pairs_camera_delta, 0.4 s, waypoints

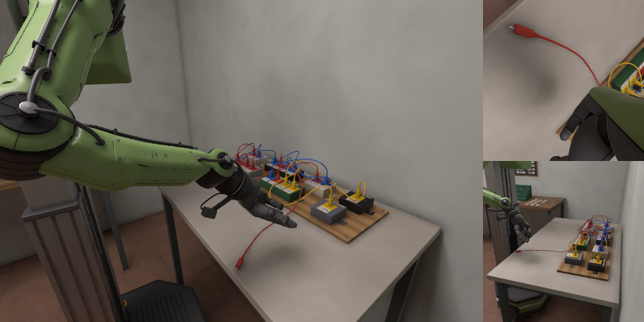R 110 146 527, 88 44 -17, 3 31 95, 13, tips 15 27 124, 15 67 125, 6 43 74, -10 40 66. Base. Camera 1258, -2 -93 -36

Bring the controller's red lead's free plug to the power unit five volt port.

position x=+7 y=+39 z=+26 rotation rx=-23.5 ry=-0.1 rz=+16.6 grip=+1 thumb thumb_x=+0 thumb_y=+0 thumb_z=+0 index index_x=+0 index_y=+0 index_z=+0 middle middle_x=+0 middle_y=+0 middle_z=+0 ring ring_x=+0 ring_y=+0 ring_z=-1 | base forward=+0 left=+0 turn_left=+0.0
